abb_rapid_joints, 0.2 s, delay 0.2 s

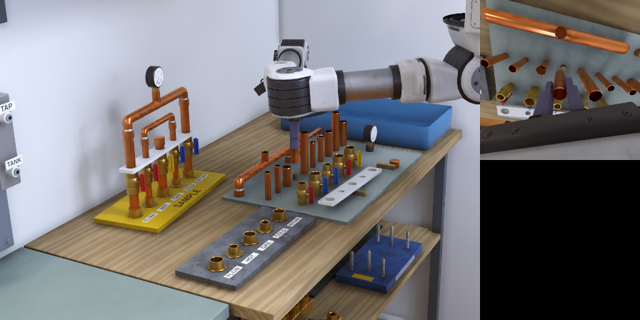R joints -39 87 91 108 94 90 86, 702 -125 111, 0 0 -100, 42 -91 0, 21. Torso joints 680. Base. Camera -157 1541 756, 49 -80 -34, -86 -51 -4
MoveAbsJ [-39.0,86.6,91.4,108.1,93.7,89.9,85.8], vmax, fine, tool0;
g_MoveTo 21.1;
Set_torso [680.3];
Set_base [0.0,0.0,0.0];

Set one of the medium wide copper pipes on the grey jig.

MoveAbsJ [-50.5,88.2,87.5,113.7,90.6,93.3,91.9], vmax, fine, tool0;
g_MoveTo 0.0;
Set_torso [684.8];
